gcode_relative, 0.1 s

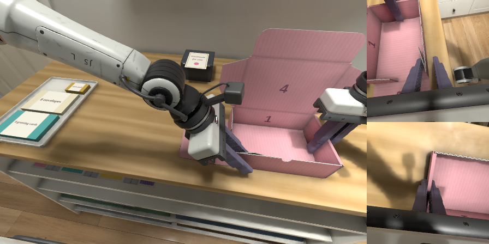R 442 -281 19, 0 0 -100, -3 100 0, 6. L 358 -92 36, 2 -66 -75, -100 -3 0, 26. Base. Head 10 48. Camera 147 14 381, 66 12 -74, 17 -98 0

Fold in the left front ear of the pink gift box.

T1 G91 G1 X0.0 Y0.0 Z0.0 A0.0 B0.0 C0.0 S6.3
T2 G91 G1 X-1.1 Y-1.4 Z-0.4
